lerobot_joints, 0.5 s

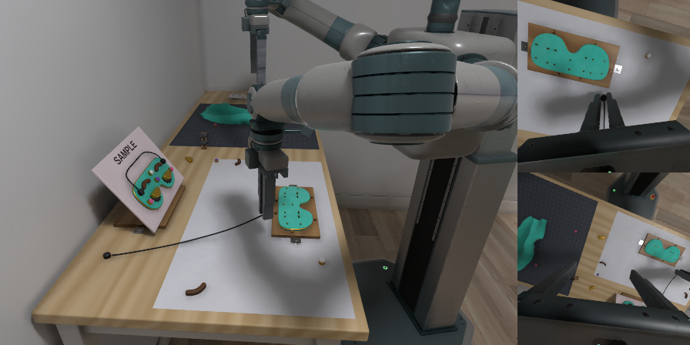R joints 121 49 -92 119 -62 98 -108, 468 -232 296, 0 0 -100, 0 100 0, 128. L joints 106 39 -112 122 -86 74 -90, 507 172 67, 1 0 -100, -17 99 0, 15. Torso joints 621. Base. Camera 621 823 516, -13 -88 -47, -99 15 0
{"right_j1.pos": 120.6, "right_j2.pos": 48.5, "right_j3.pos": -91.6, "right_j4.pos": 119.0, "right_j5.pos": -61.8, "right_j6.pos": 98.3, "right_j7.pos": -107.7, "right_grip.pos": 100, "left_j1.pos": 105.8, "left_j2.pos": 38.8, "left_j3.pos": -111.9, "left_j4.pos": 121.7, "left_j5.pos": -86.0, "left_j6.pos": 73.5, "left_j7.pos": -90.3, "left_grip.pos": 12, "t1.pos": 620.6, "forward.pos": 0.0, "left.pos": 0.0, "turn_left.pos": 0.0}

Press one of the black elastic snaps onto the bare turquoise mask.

{"right_j1.pos": 120.5, "right_j2.pos": 48.5, "right_j3.pos": -91.7, "right_j4.pos": 119.0, "right_j5.pos": -61.9, "right_j6.pos": 98.3, "right_j7.pos": -107.7, "right_grip.pos": 100, "left_j1.pos": 103.7, "left_j2.pos": 39.2, "left_j3.pos": -112.0, "left_j4.pos": 130.5, "left_j5.pos": -90.4, "left_j6.pos": 73.2, "left_j7.pos": -102.5, "left_grip.pos": 0, "t1.pos": 620.6, "forward.pos": 0.0, "left.pos": 0.0, "turn_left.pos": 0.0}
